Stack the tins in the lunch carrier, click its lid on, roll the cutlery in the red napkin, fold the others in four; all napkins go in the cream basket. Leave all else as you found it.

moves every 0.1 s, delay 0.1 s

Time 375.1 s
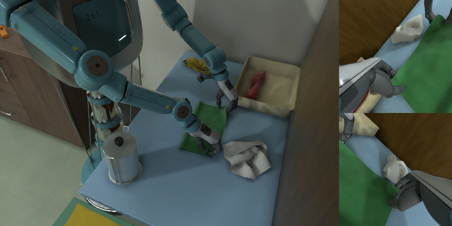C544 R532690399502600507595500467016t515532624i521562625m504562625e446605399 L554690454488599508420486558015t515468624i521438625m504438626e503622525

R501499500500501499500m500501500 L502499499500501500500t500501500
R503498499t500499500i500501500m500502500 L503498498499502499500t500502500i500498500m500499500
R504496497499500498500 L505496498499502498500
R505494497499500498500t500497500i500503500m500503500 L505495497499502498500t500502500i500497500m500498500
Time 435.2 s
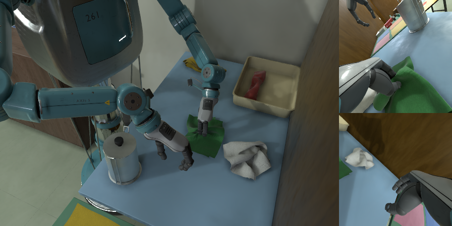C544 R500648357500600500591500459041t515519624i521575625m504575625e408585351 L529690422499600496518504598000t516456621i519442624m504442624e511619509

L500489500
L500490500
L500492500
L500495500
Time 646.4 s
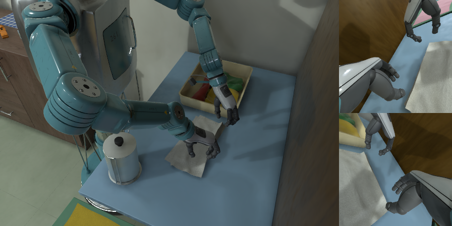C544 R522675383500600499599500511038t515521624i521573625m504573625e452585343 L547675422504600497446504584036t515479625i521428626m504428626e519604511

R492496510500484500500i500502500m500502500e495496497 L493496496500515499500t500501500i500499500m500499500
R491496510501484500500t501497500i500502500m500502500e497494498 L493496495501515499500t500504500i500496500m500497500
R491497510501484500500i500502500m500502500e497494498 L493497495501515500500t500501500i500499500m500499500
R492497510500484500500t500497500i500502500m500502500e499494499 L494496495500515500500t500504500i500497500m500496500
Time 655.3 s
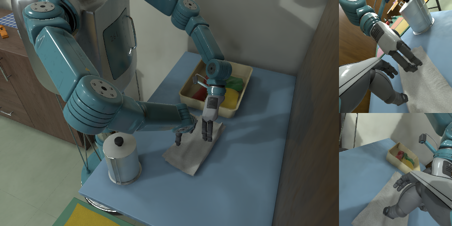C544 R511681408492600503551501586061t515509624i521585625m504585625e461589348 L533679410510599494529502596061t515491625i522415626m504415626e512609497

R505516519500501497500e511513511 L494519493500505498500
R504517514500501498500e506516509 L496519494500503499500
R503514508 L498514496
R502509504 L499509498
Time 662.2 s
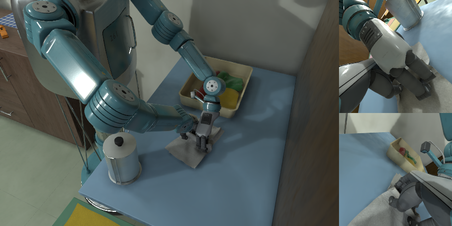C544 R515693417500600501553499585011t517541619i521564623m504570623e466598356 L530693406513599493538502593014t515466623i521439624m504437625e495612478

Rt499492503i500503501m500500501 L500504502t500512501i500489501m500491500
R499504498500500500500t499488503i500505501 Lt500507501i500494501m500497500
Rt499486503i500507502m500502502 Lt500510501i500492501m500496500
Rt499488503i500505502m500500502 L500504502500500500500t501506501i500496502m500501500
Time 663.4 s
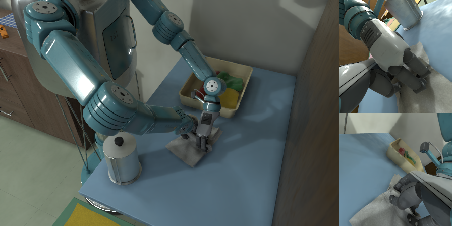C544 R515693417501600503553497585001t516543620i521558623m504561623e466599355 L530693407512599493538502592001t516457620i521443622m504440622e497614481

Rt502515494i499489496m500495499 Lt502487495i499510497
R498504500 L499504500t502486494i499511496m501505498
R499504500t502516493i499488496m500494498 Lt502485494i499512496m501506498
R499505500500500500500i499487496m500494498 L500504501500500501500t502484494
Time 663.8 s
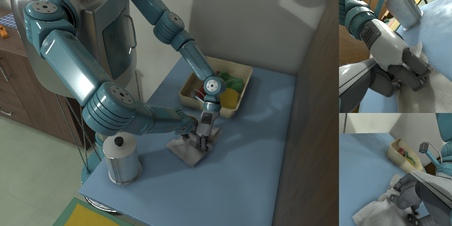C544 R515693417502600503553497585001t516544621i521558623m504560623e465599355 L530693407512599492538503592000t516457620i521443623m504441623e497613480

Li499513496m500506498
R499505499t502517493i500487495m501494498 Lt502483493m500507498
R499505499500500501500i500486495m501493498 Li499514495
Rt502518492 L500504501t502482492m500507497
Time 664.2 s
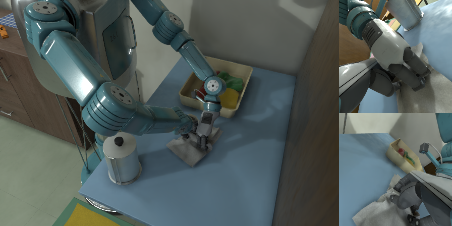C544 R515693417502600503553496585000t516543621i520558624m504559624e465599355 L530693407511599491538504592000t516457621i521443624m505442624e496613479

Li499515495m500507497
R498505499t502519491i499485494m500493497 L500503502
Lt502481492i500515494m500507497
Lt503480491m500507497
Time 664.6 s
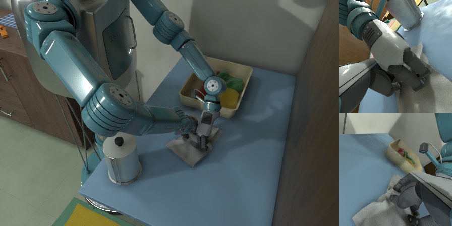C544 R515693417502600504553496584000t516543621i521557624m504559624e465600355 L530693406511599492538503592000t516458621i520444624m504443624e497613480

Li500515493m500508497
L500504501500500500500
hold
Lt502479491i499516494
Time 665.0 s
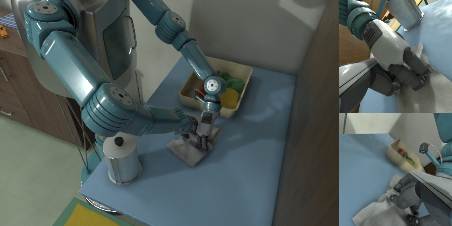C544 R515693417502600504553496585000t516543621i520557624m504559624e465600355 L530693406512599491538504592000t516458622i521444624m504444625e498614482

Le498501500
R499504499
R499503499 L500502502i497516493m501508496
R499500499 L499500502t501478490m501509496
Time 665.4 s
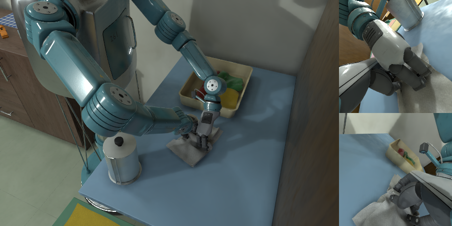C544 R515693417502600504553496585000t516543621i520558624m504559624e465600355 L530692406512599491538504592000t517458622i523444625m504444625e499614482

R498494500e496498497 L500495502
R498488501500500500500m501493497e493498494 L499489503i498517493
R499483502 L498483502t502480492i499515494m500507497
R499481503 L499481503t501484494i499513495m500506498
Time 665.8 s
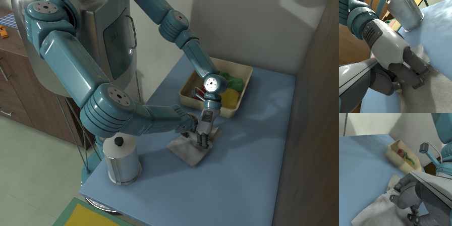C544 R514690417502600504553496585000t516543621i520558624m504558624e463598353 L530689407512599492538503592000t516458622i521444625m504445624e505614490

R500479503 L500480503t501485494
R500479503 L500480504t500491497i499509497m500504498e515488514
R500478504 L500478505500499501500
R501476505501500500500 L501476506501499501500
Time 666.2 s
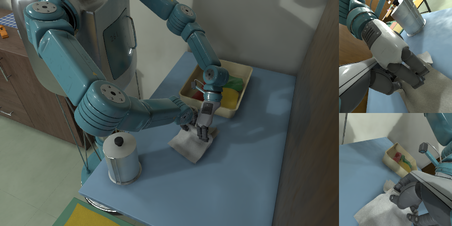C544 R514682418502600503553496585000t516543621i520558624m505558624e462595351 L530682408512599491538503592000t516458623i521444625m504445625e509611495

R501475505502499499500 L502475506501499501500
R502474506 L503474506501499501500
R502474506 L503474507501499501500
R502473507501499500500 L504474508501499501500
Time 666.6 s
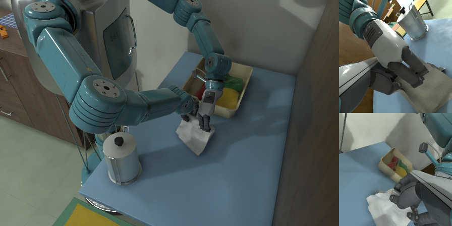C544 R515671420503600505552494585000t516543621i520558624m505558624e461590349 L531671411511599493536503593000t516459623i521444625m504445625e515605501

R503474508502499499500 L505474510501499501500
R505476510e504488501 L506476511501499501500e509483513
R508478514502500499500e509489505 L509479515501499502500
R511481518502499499500 L512481519501499501500
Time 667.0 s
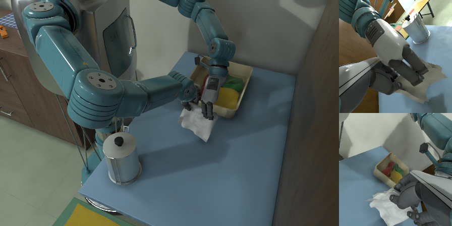C544 R516660424504600507552492585000t516543621i520558624m505558624e462585349 L533660415510599494535502594000t516459623i521444625m504445625e519599507

R513483521502499499500 L514482522501499501500
R514483522503499498500 L515483523501499501500
R514484522503500498500 L516484524501498501500
R514484523502500499500 L516485525501499501500
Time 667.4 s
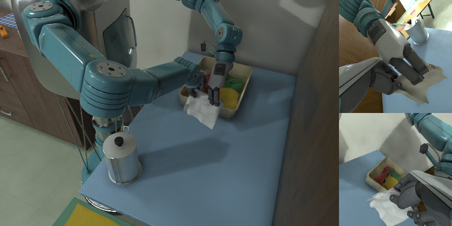C544 R522651434506599511550487585000t516543621i520558624m505558624e469582354 L539651426508600496533501594000t516459623i521444625m504445625e523594517

R515485524502500499500 L516485525501499501500
R515486524503499498500e516495516 L516486526501499501500
R514489525503500498500 L516489526501499501500
R514493526502500498500 L515493527e501493519
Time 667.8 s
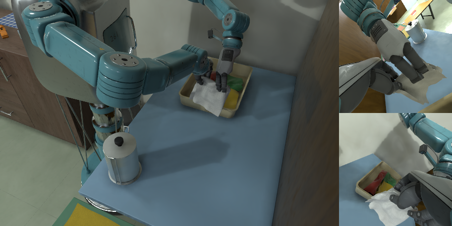C544 R529645444508599514550484585000t516543621i520558624m505558624e476580361 L546645437507600497531500595000t516459623i521444625m504445625e524591525

R514497528502500498500 L515497529
R514499529502501498500 L515499530
R514500529502501499500 L515501530501500501500
R515500529502501499500 L515500530
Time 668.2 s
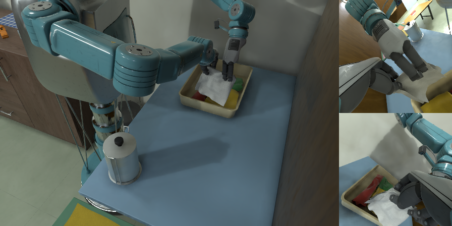C544 R535643456510598517550480584000t516543621i520558624m505558624e483582370 L552643449506600498531500595000t516459623i521444625m504445625e524590534

R514500529502501499500 L515500530
R514500529503501498500e513504525 L515501530
R514500529503501498500 L514500530
R514500529502501498500 L514500530e498497514
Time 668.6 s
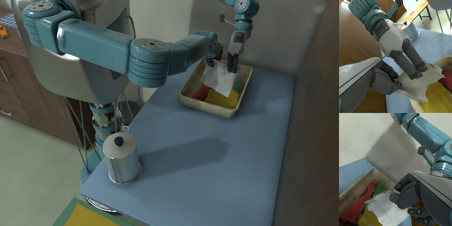C544 R540643468511597520551477583000t516543621i520558624m505558624e487584378 L558643460506600498531500595000t516459623i521444625m504445625e523591539

R514500529502501498500 L515500529500500501500e498497511
R514501528502501498500 L514501528e498498510
R512504525502501498500 L512504526
R511504523503501498500 L512505524501500500500
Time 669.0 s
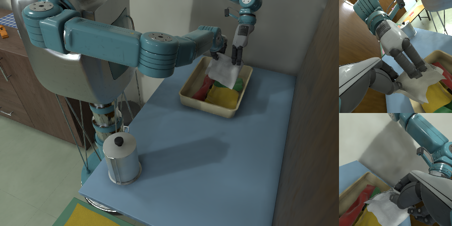C544 R547644481514596523551473582000t516543621i520558624m505558624e492587393 L564644474505600498531500595000t516459623i521444625m504445625e522590546

R509506521503502498500 L510507521
R509508518503502498500 L509508519501500499500
R508508516503501498500 L508508517
R506506514502501498500e499516514 L506507514501500500500
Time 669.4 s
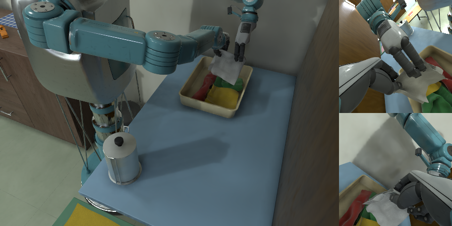C544 R551646489516595526552469579000t516543621i520558624m505558624e492590399 L568646483505600499531499595000t516459623i521444625m504445625e521591548

R505504510e497516510 L504504510
R503503506501501499500e498512506 L503502505501500500500
L502501502
hold
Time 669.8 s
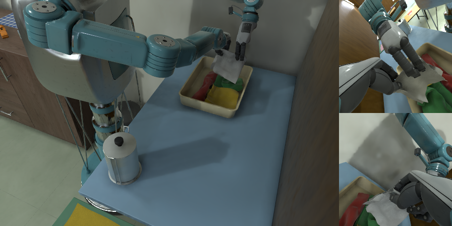C544 R553648494519594528553466578000t516543621i520558624m505558624e492596404 L570648487505600500531498595000t516459623i521444625m504445625e521592548

L500500500
R500500500
hold
hold
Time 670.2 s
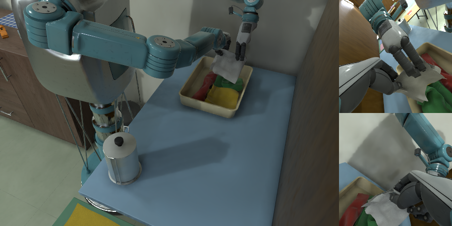C544 R553648494519594528553466578000t516543621i520558624m505558624e492596404 L570648487505600500531498595000t516459623i521444625m504445625e521592548

hold
hold
hold
hold
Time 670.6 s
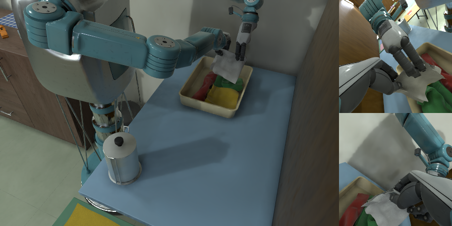C544 R553648494519594528553466578000t516543621i520558624m505558624e492596404 L570648487505600500531498595000t516459623i521444625m504445625e521592548

R501501501 L501501501
R502502503e498507504 L502501502
R504504505501501499500e497511507 L504503505
R505506507501502499500e497511510 L505504507501500499500
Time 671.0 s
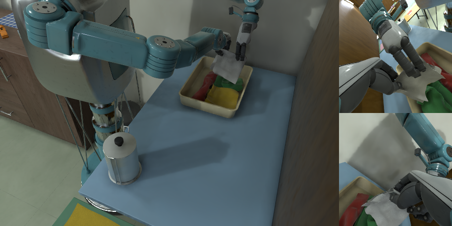C544 R553649495519594528553466578000t516543621i520558624m505558624e491597405 L571649488505600500531498595000t516459623i521444625m504445625e521592548

R507508509501502499500 L506506508
R507509510501502499500 L507507508
R506509506501502499500 L506507506
R504510502501501499500 L503507502
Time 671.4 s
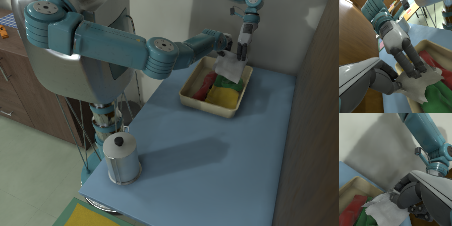C544 R556652499521593529555464576000t516543621i520558624m505558624e490602411 L574651491506600501531497595000t516459623i521444625m504445625e521593546

R500509497 L500508496
R497509493e496511492 L498509491
R496509488e494514488 L496509489501500500500
R495509486e495512486 L495509487
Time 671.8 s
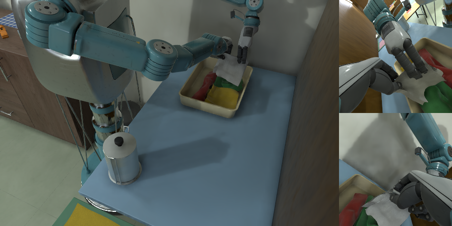C544 R556656497522593530555463575000t516543621i520558624m505558624e489606409 L573655489506600501531497595000t516459623i521444625m504445625e521595544

R495509486e496508485 L494509486
R495510487e496507486 L494511486
R494510487e496506486 L495510487
R494509487e495505486 L494510487
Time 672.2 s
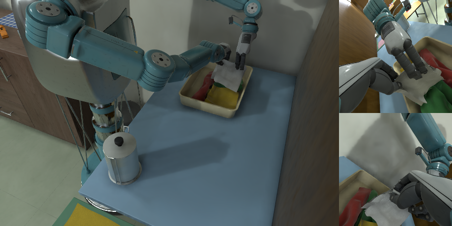C544 R554660492522593530555463575000t516543621i520558624m505558624e487609404 L571659484506600502531496595000t516459623i521444625m504445625e521596542

R494510487e495506487 L494510487
R494510488e495506488 L494511487
R494511488e495506489 L494512488
R495511488e495505489 L495511488
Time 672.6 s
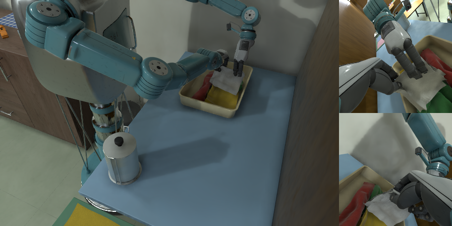C544 R551665486522593530555463575000t516543621i520558624m505558624e485612397 L569664478506600502531496595000t516459623i521444625m504445625e521599539

R494511488e495505490 L495511488
R494511488e494505489 L494512488
R494511488e494505490 L494511489
R495511488e495504490 L494511489
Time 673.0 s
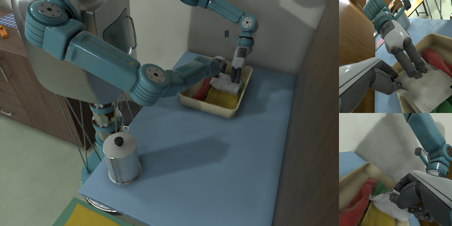C544 R549669480522593530555463575000t516543621i520558624m505558624e482614393 L566669473506600502531496595000t516459623i521444625m504445625e520602536

R495510490e495503492 L496511489
R495510490e495504493 L495511490
R495510491e496503493 L495510491
R496510492e497503494 L496510492
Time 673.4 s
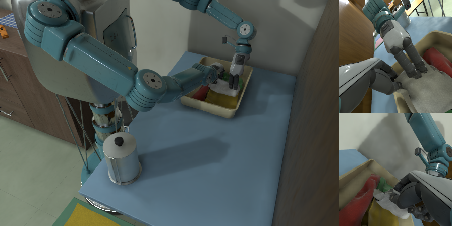C544 R547674476522593530555463575000t516543621i520558624m505558624e480616390 L564673468506600502531496595000t516459623i521444625m504445625e520604532

R497509492e497502495 L496510492
R496509493e496502495 L496510493
R496510493e497502496 L496510493
R496510493e497502496 L496510493
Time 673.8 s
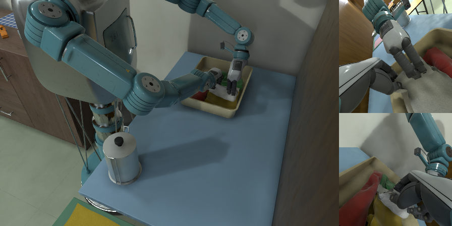C544 R545677473522593530555463575000t516543621i520558624m505558624e479617388 L562677466506600502531496595000t516459623i521444625m504445625e519606530

R496509492e497501496 L497510493
R496509493e498501496 L497509494
R497509495e498500497 L496508494
R498508495e499501498 L497508495
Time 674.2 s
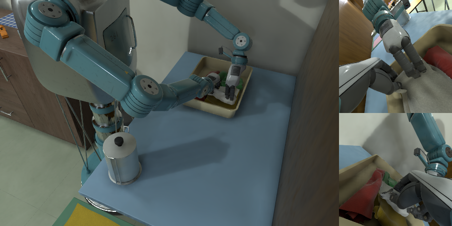C544 R543682470522593530555463575000t516543621i520558624m505558624e478618386 L561682462506600502531496595000t516459623i521444625m504445625e518609526

R498506496e499500498 L498507496
R498506496e500499499 L498506497
R499504498e501498500 L499504498
R499502499e501498500 L500502499
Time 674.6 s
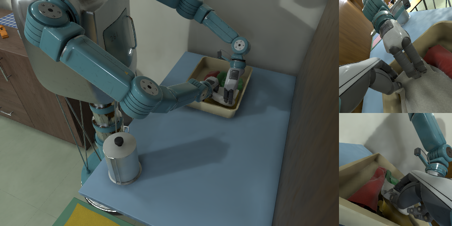C544 R543684468522593530555463575000t516543621i520558624m505558624e478617386 L560684461506600502531496595000t516459623i521444625m504445625e518610525

Re501498500 L500501499
hold
hold
hold
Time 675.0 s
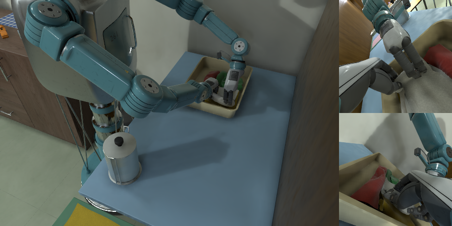C544 R542685468522593530555463575000t516543621i520558624m505558624e479617386 L560685460506600502531496595000t516459623i521444625m504445625e518610524

R500503499501501500500 L500503500
R499505499501501499500 L499505499
L499504499
hold
hold
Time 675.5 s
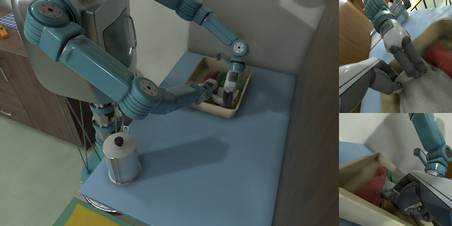C544 R542686468523592530555462574000t516543621i520558624m505558624e477618386 L559686460506600502531496595000t516459623i521444625m504445625e517611523

hold
Rt502516493i500486494m500494497 Lt500492497i499507497m501502499
Rt501505498i501494498m500499499 Lt499500499i499501499m501497500
Rt500491502i501503500m499504500 Lt499509501i500494500m500492501
Rt499486503i501507501m500506501 Lt499512501i500491500m500491500
Rt499484503i500508501m500506501 Lt499512502i500491501m500493501
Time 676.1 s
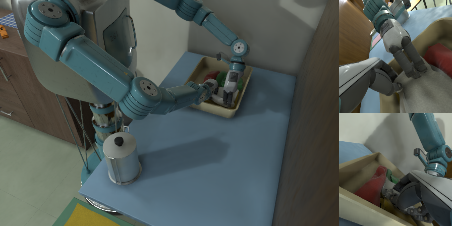C544 R542686468523592530555462574005t516540622i521558624m504560624e477618386 L559686460506600502531496595007t516463624i521442625m504440625e517611523

Rt499491502i500505501 Lt500506500
Rm500501500 Lt500502500m500499500
hold
Rt500501500
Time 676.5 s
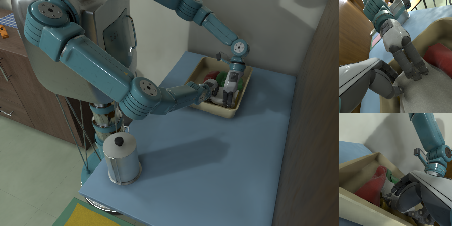C544 R542686468523592530555462574022t515529625i521565625m504565625e477618386 L559686460506600502531496595021t515471624i521435626m504435625e517611523

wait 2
R500500499 L500500499
R499499498 L499499498499500499500
R498498496 L499498496
R497497495500499501500 L498497495500500500500
R498495494 L497495493
